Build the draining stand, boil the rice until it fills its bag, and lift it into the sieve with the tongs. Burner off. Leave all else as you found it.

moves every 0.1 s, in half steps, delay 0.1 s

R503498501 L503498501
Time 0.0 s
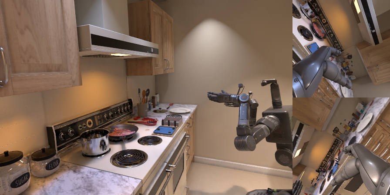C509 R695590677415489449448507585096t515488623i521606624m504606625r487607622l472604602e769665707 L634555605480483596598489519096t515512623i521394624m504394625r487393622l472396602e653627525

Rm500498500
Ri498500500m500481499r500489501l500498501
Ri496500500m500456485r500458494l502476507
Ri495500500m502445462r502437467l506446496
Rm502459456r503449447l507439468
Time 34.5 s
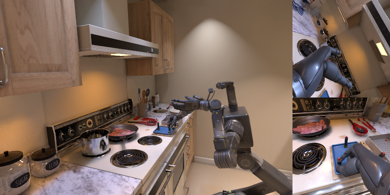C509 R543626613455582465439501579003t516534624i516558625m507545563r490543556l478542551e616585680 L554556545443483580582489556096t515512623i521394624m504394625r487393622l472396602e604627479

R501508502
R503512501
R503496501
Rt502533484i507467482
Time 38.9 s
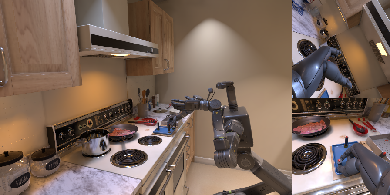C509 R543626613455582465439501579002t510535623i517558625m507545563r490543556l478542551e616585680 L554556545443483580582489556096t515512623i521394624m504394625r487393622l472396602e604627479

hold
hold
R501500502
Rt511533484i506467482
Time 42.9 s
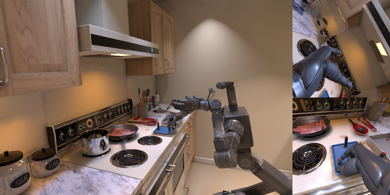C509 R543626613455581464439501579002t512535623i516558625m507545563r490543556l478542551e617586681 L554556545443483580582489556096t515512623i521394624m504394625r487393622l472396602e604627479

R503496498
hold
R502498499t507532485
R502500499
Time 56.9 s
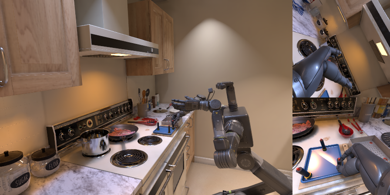C509 R554627641454582465439500579002t515534624i516558625m507545563r490543556l478542551e632588706 L554556545443483580582489556096t515512623i521394624m504394625r487393622l472396602e604627479

hold
hold
hold
R503500501t506537481i508463479
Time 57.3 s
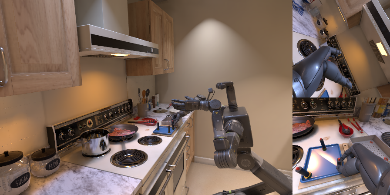C509 R554628641454582465439500579002t515534624i516558625m507545563r490543556l478542551e632588706 L554556545443483580582489556096t515512623i521394624m504394625r487393622l472396602e604627479

R503504501t506538480i508463478
R503508501i508462477
R501510502
R502512503
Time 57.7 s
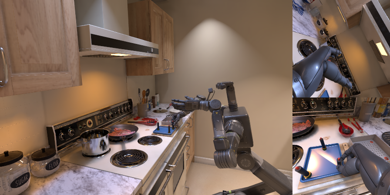C509 R554629641454582465439500579002t515535624i516558625m507545562r490543556l478542551e631589706 L554556545443483580582489556096t515512623i521394624m504394625r487393622l472396602e604627479

R502514503
R501518502
R501522502
R501526502
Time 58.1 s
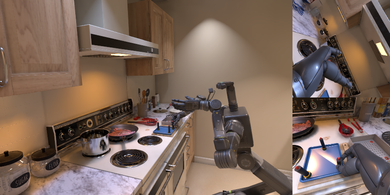C509 R554629641453581465439499579002t516535624i516559625m507545562r490543556l478542551e631590706 L555556545443483580582489556096t515512623i521394624m504394625r487393622l472396602e604627479

R501530502
R500532500
R498536501
R498540501
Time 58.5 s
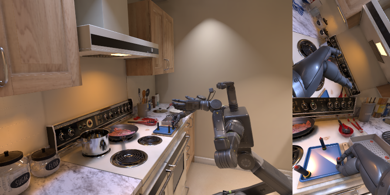C509 R554630641452580465439498579002t517535624i517558625m507545562r490543556l478542551e631590706 L555556545443483580582489556096t515512623i521394624m504394625r487393622l472396602e604627479

R497500502499500498500
R497500502500500496500
hold
L502496503
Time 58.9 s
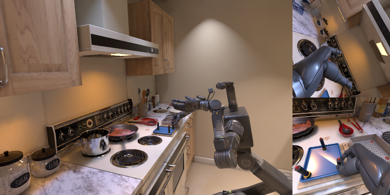C509 R554629641453581465439499579002t516534624i516558625m507545562r490543556l478542551e632590706 L554556545443483580582489556096t515512623i521394624m504394625r487393622l472396602e604627479

hold
hold
Ri507465480
Rt502527488i504475489m500499503r499500501
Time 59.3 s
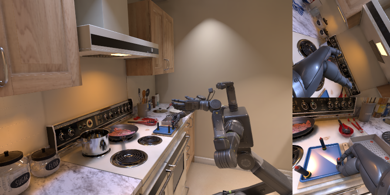C509 R554629641453581465439499579002t516534624i516558625m507545562r490543556l478542551e631590706 L554556545443483580582489556096t515512623i521394624m504394625r487393622l472396602e604627479

Rt501512497i501495499m499498520r500494508l501498502
Rt499479504i501523504m498517550r499500541l503493521
Rt498460501i502538501m496550557r497535564l501507547
Ri503541498m498562540r494567554l495544553
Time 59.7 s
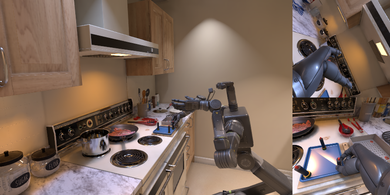C509 R554630641453581465439499579018t516526627i517570629m505548599r490535582l481535563e631590706 L554556545443483580582489556096t515512623i521394624m504394625r487393622l472396602e604627479

Rt500472496r498564525l491568529
Rt501486497i503514497l494551506
Rm501507499r502512498l497524495
Rl499509496
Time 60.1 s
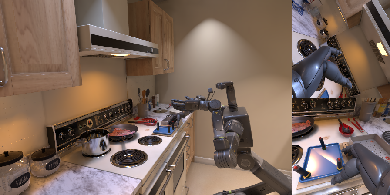C509 R554630641453581465439499579096t515490624i520603625m504604626r487604623l472598605e631590706 L554556545443483580582489556096t515512623i521394624m504394625r487393622l472396602e604627479

R504492502502500499500t500508501i500494501m500495500r500497499l500487504
R507478503t500514501i500487501m500488500r500490500l500491504
R509456506t499515501i500485501m500488500r500489500l500490504
R511434514500498500500t499512500i500489500m500488500r500488500l500494500
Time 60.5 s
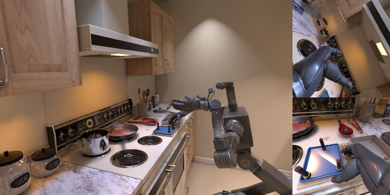C509 R554627641454582465439499579082t516499624i521595626m504597625r487599622l473589609e632589706 L554556545443483580582489556096t515512623i521394624m504394625r487393622l472396602e604627479

R504430533500494500500t500512500i500489500m500488500r500489500l500491500
R491450562499484498500t500513500i500489500m500488500r500489500l500492499
R478474588499476498500t500512500i500489500m500488500r500488500l500491499
R471494599500472500500t500510500i500488500m500488500r500488500l500491500 L502498503
